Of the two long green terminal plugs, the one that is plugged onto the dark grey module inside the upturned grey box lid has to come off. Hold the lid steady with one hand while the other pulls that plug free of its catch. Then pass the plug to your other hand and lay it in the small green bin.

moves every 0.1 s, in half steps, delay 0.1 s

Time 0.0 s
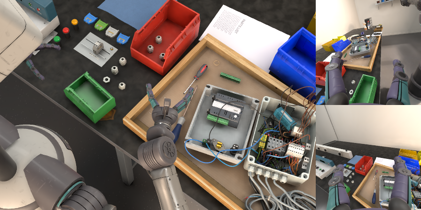C563 R511712367517518597599498483083t500450596i508549597m492549597e515726275 L427754413591517463459526412083t500550596i508451597m492451597e343740397

hold
R500504500 L500504500
R500514500e500514500 L500514500e500514500
R500528500e500530500 L500528500e500532500
R500540500e500542500 L500540500e500542500
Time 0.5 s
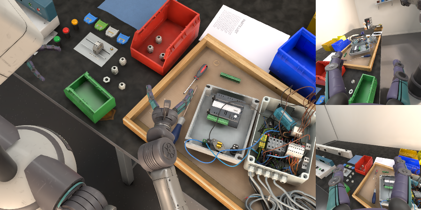C563 R511714367517518597599498483083t500450596i508549597m492549597e515727275 L427757413591517463459526412083t500550596i508451597m492451597e343741397

R500550500e501548498 L500550500e500542500
R500552500e501548498 L500552500e502540501
R500544500e501542498 L500544500e500540500
R498538499e500538500 L500538500e500540500
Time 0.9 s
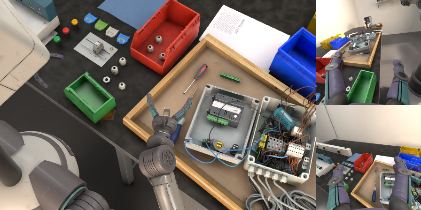C563 R511725367517518597599498483083t500450596i508549597m492549597e516738275 L427768413591517463459526412083t500550596i508451597m492451597e343750397

R498538499e500538500 L500536500e500538500
R500536500e500538500 L500536500e500538500
R500538500e500538500 L500538500e500538500
R500538500e500538500 L500538500e500538500
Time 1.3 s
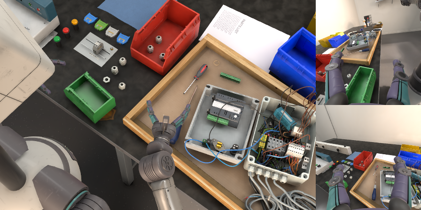C563 R511734367517518597599498483083t500450596i508549597m492549597e516746275 L427776413591517463459526412083t500550596i508451597m492451597e343759397

R501536498e500538500 L500536500e500538500
R501532498e500536500 L500534500e498538499
R500524500e499530502 L500524500e499538497
Re499516502 L501510498e499524497
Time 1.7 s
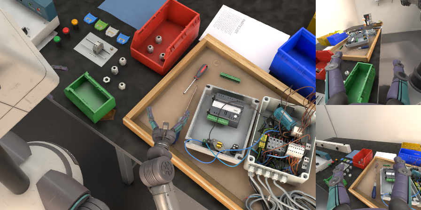C563 R511741366517518597599498483083t500450596i508549597m492549597e515755275 L427784413591517463459526412083t500550596i508451597m492451597e343768397

R500502500
L498500499
hold
hold
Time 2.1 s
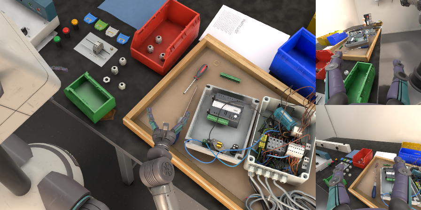C563 R511742367517518597599498483083t500450596i508549597m492549597e515757275 L427784413591517463459526412083t500550596i508451597m492451597e343771397

R507508503499504508500t500501500i500499500m500499500 L523506492501498503500t500499500i500502500m500502500
R517518507500510517500t500505500i500495500m500495500 L546512481505494504500t500495500i500505500m500505500
R524526509499514523500t500508500i500492500m500492500 L564514474506492507500t500492500i500508500m500508500
R528528511499516525500t500510500i500490500m500490500 L574516469506490507500t500490500i500510500m500510500
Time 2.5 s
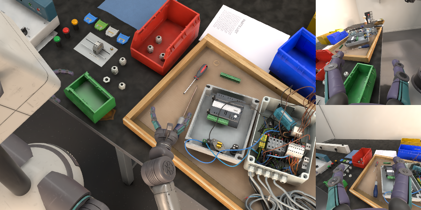C563 R514745368520520596597506478082t500453596i508546597m492546597e516757276 L434786410592520466461527412082t500547596i508454597m492454597e345768399

R532530512497518529500t500510500i500490500m500490500 L581518467508488507500t500489500i500511500m500511500
R532532512497520531500t500509500i500489500m500489500 L585520464507488509500t500491500i500511500m500511500
R532532512499520530500t500507500i500489500m500489500 L586520463507488509500t500493500i500511500m500511500
R532534512499518530500t500506500i500489500m500489500 L587522463507488509500t500495500i500511500m500511500
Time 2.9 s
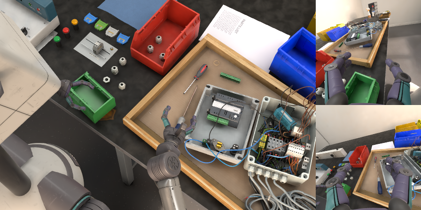C563 R521752370528527592590527465058t500464596i508534597m492534597e516756277 L452790403593528475467529410058t500535596i508467597m492467597e358760409

R532532512497518531500t500505500i500496500m500496500 L587520465508488507500t500495500i500504500m500504500
R532532512497520531500t500506500i500496500m500496500 L587520465508488507500t500494500i500505500m500505500
R532532511499520530500i500499500m500499500 L587520465509488510500t500492500
R534532511499518530500t500508499i500489498m500489498 L587518465509488510500t500498499i500505499m500505499
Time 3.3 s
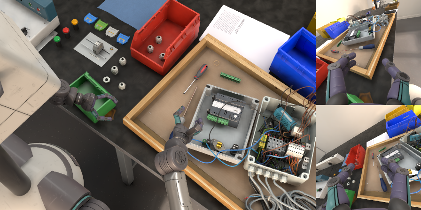C563 R528759373534536587575546452045t500471597i508527597m492527597e517754281 L471795395592535485473533410044t500529596i508474597m492474597e378765417

R534532513497518529500t500497500i500499500m500499500 L587518465508488507500t500483496i500517496m500517496
R532532512497520529500t500499500i500499500m500499500 L586520463508488507500t500499500i500501500m500501500
R532530512499520530500t500502499i500502500m500502500 L586520463507488509500t500499501
R532530512498518532500t500503500i500502500m500502500 L587520463507490509500t500505501
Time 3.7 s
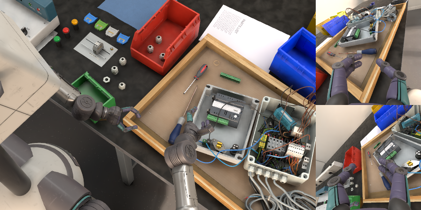C563 R536767376537545581555560442040t500472596i508523597m492523597e518752285 L491800387591542495478537409026t500520595i508483596m492483596e403766416

R532532512498518532500i500501500m500501500 L585518464508490507500
R534532513499520530500 L578518466508490507500
R534532513497520529500 L567516471506490507500
R532530512497518529500 L557512475506492507500
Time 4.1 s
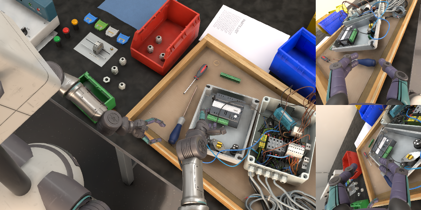C563 R543774378537555575530569435038t500475596i508524597m492524597e520750290 L509804380588547505483540410036t500524596i508477597m492477597e424766406

R532530512499518530500 L543510483505494504500
R532532511498518532500 L531506486503496503500
R532532512497518529500 L516502493
R532530512498518527500 L503500497
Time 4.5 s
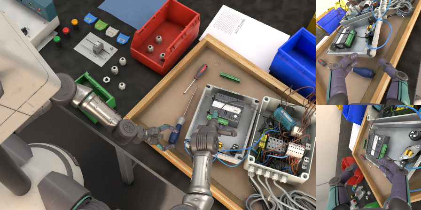C563 R550782381533564569503572431038t500475596i508524597m492524597e521750297 L518806376586550510486542411036t500524596i508477597m492477597e435766397

R528526511499516525500
R522522509498514523500
R519516507500510517500
R513512505500508511500
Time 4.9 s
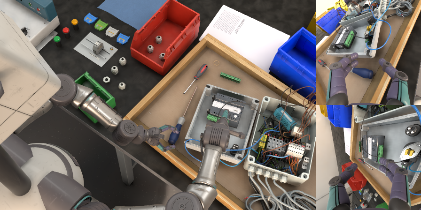C563 R556787383528571565482570431038t500475596i508524597m492524597e521751304 L518806376586550510485542411036t500524596i508477597m492477597e435766397

R506506502500504506500
hold
hold
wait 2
R500520506503500499500 L511520500
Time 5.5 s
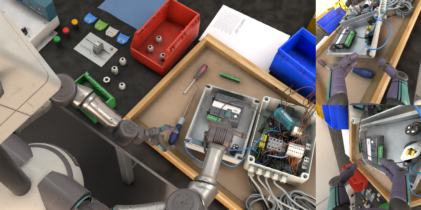C563 R557789384527572564478569432038t500475596i508524597m492524597e521752307 L518806376586550510485542411036t500524596i508477597m492477597e435766397

R497540512505502498500 L522538498500502500500
R497556518508502497500 L540536501
R496564522510500495500 L552526505
R497566525510500497500 L543516504
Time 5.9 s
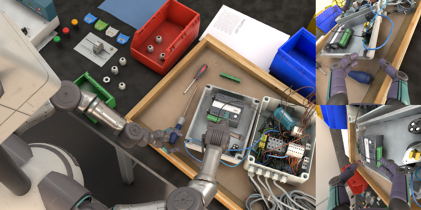C563 R557796386529569566478572434038t500475596i508524597m492524597e522755309 L523812376586550509485542411036t500524596i508477597m492477597e438771392

R501562526507500498500 L531508503
R504552527505500498500 L516504502
R508542524
R508530518
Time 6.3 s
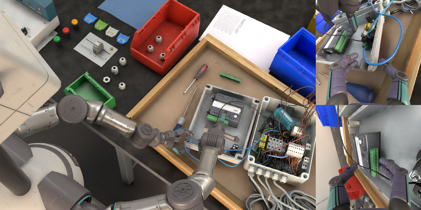C563 R557810392530565570480576439038t500475596i508524597m492524597e522762316 L530815377586550509485542411036t500524596i508477597m492477597e443773384

R506520513
hold
hold
R500500500
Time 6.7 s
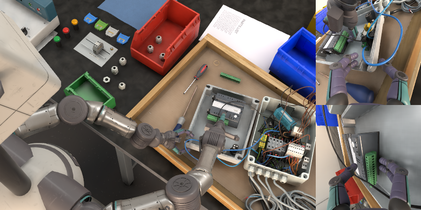C563 R559815395530564570480576439038t500475596i508524597m492524597e521766320 L530815377586550509485542411036t500524596i508477597m492477597e443773384

R500500500
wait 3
Lt500497500i500504500m500504500
Lt500495500i500505500m500505500
Li500505500m500505500
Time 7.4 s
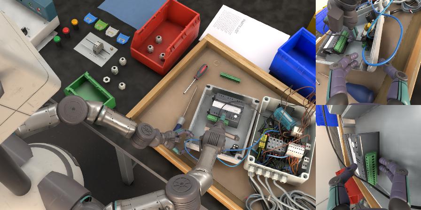C563 R559815395530564570480576439038t500475596i508524597m492524597e521766320 L530815377586550509485542411035t500524596i508478597m492477597e443773384

Lt500495500i500505500m500505500
Lt500495500i500505500m500505500
Lt500495500i500505500m500506500
Lt500499500i500505500m500506500
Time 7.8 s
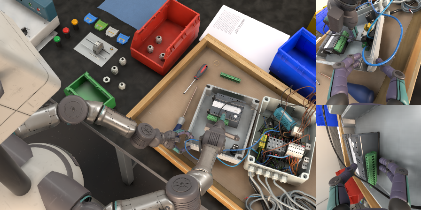C563 R559815395530564570480576439038t500475596i508524597m492524597e521766320 L530815377586550509485542411025t500518596i508483597m492481597e443773384

Lt500501500i500505500m500506500
Li500505500m500507499
Li500505500m500508499
Lt500498499i500502499m500504498
Lt500487496i500508496m500511496
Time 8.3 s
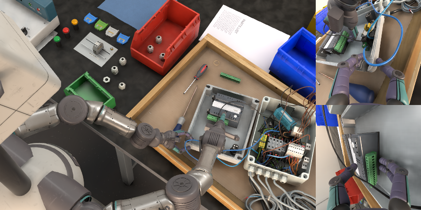C563 R559815395530564570480576439038t500475596i508524597m492524597e521766320 L530815377586550509485542411020t500519596i508490597m492485598e443773384

Lt500477490i500515492m500518492
hold
Lt500489496i500505499m500513496
Lt500488496i500502500m500514495
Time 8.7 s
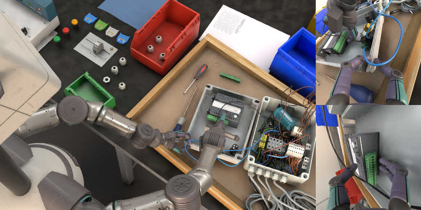C563 R559815395530564570480576439038t500475596i508524597m492524597e521766320 L530815376586550509484542411011t500514595i508498593m492485598e443773384

Lt500485494i500503499m500517494
Lt500482492i500506497m500519492
hold
R501500503t500504500i500496500m500496500
R502504507t500507500i500493500m500493500 Lm500520492
R502506507t500510500i500490500m500490500
R500502504t500505498i500496499m500496499
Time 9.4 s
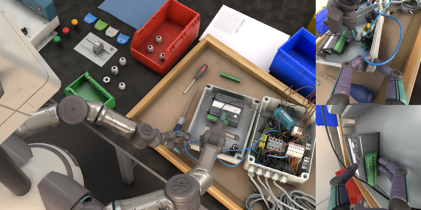C563 R559815396530564570480576439033t500478596i508522597m492522597e521767320 L530815376586550509484542411011t500514595i508499593m492485598e443773384

Rt500515495i500489497m500489497
Rt500508497i500494498m500494498
Rt500506499
Ri500494499m500494499
Rt500506498i500493498m500493498
Rt500508498i500492498m500492498
hold
Rt500509497i500491497m500491497
Rt500510496i500490497m500490497
hold
Rt500512495i500488496m500488496
R502500501496500500500
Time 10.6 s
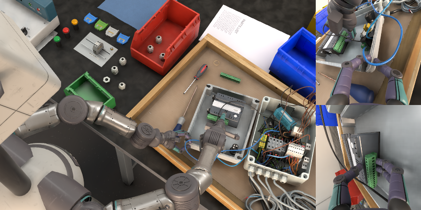C563 R559816396530564570480577439020t500485595i508516596m492516596e521768321 L530815377586550509484542411010t500513595i508499593m492484598e443773384

R501498503488500504500t500514494i500486495m500486495
R499496502484500507500
R499496502485500505500t500515494i500483494m500484494 Li500506497
R499496502490500505500i500482493m500482493
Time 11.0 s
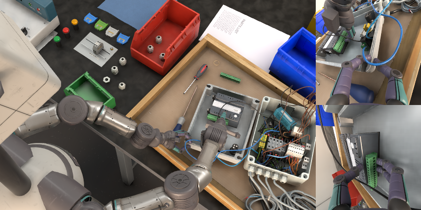C563 R559815397528570566478571434019t500487594i508517597m492517597e520768323 L530815377586550509484542411010t500513595i508499593m492484598e443773384

Rt500515494i500481492m500481492
Rt500516493i500480491m500480491
hold
Rt500518492i500478490m500478490
R500496500496502500500
